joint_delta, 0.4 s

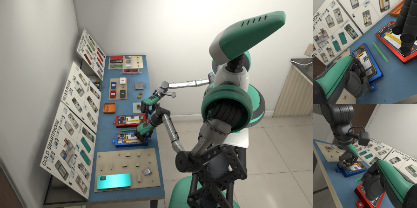R joints 7 38 -24 98 96 -44 -58, 434 -96 922, 12 50 -86, 50 71 49, 0, tips 21 44 80, 17 48 124, 6 44 74, -10 40 66, -22 39 59. L joints 20 15 -56 101 -12 -91 77, 415 32 868, 1 1 -100, -92 -38 -1, 5, tips 18 -32 106, 18 -61 108, 7 -44 66, -10 -41 59, -22 -41 54. Torso joints 384. Base. Camera 88 1031 1941, 19 -76 -62, -97 -26 2

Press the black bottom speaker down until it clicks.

R575385465352588388427500t500500500i500500500m500500500r500500500l500500500 L500500500500501500500496t500498499i501503498m500500500r500500500l501500500 B500500500
